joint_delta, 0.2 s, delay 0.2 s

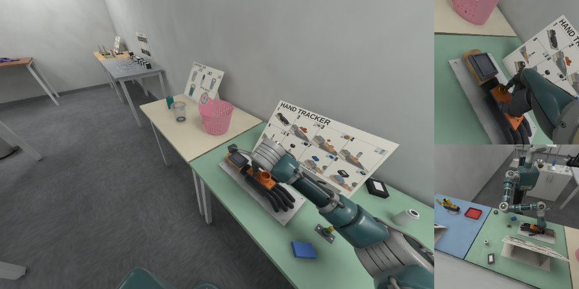R joints 64 15 -70 103 33 -93 65, 535 100 869, 0 1 -100, 99 17 0, 19, tips 15 25 124, 14 75 126, 6 44 75, -10 41 66, -21 39 59. Torso joints 617. Base. Camera 127 41 1346, 65 38 -66, 51 -86 0

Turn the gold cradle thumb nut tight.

R516484498439511532477496t501500500i501493499m500500500r500500499l500500500
